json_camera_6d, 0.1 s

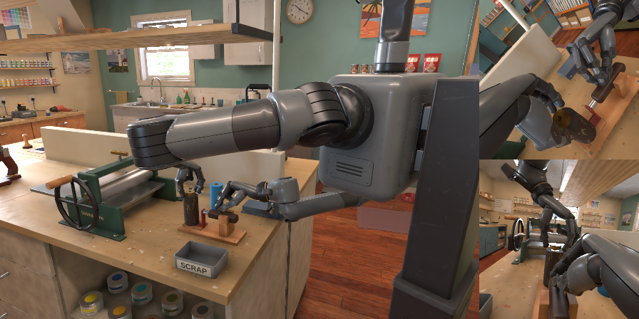R -63 151 960, -72 69 8, -59 -66 46, 0, tips 16 41 124, 24 50 125, 6 51 125, -13 41 62. L -164 105 994, 1 96 30, -72 21 -66, 39, tips 16 -19 123, 26 -75 124, 6 -74 125, -13 -40 67. Base. Camera 529, -1 -96 -29
{"right": {"position": [-0.063, 0.151, 0.960], "rotation": [-0.370, -0.285, -0.885, -0.591, -0.662, 0.460], "gripper": 0.000, "thumb": [0.016, 0.041, 0.124], "index": [0.024, 0.050, 0.125], "middle": [0.006, 0.051, 0.125], "ring": [-0.013, 0.041, 0.062]}, "left": {"position": [-0.164, 0.105, 0.994], "rotation": [0.694, 0.208, -0.689, -0.720, 0.209, -0.662], "gripper": 0.039, "thumb": [0.016, -0.019, 0.123], "index": [0.026, -0.075, 0.124], "middle": [0.006, -0.074, 0.125], "ring": [-0.013, -0.040, 0.067]}, "base": [0.000, 0.000, 0.000]}

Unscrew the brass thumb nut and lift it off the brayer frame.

{"right": {"position": [-0.064, 0.161, 0.964], "rotation": [-0.379, -0.287, -0.880, -0.598, -0.650, 0.470], "gripper": 0.000, "thumb": [0.018, 0.047, 0.122], "index": [0.024, 0.046, 0.124], "middle": [0.006, 0.046, 0.123], "ring": [-0.013, 0.041, 0.062]}, "left": {"position": [-0.165, 0.105, 0.996], "rotation": [0.283, 0.275, -0.919, -0.959, 0.089, -0.269], "gripper": 0.040, "thumb": [0.017, -0.019, 0.123], "index": [0.026, -0.075, 0.124], "middle": [0.006, -0.075, 0.124], "ring": [-0.013, -0.040, 0.066]}, "base": [0.000, 0.000, 0.000]}
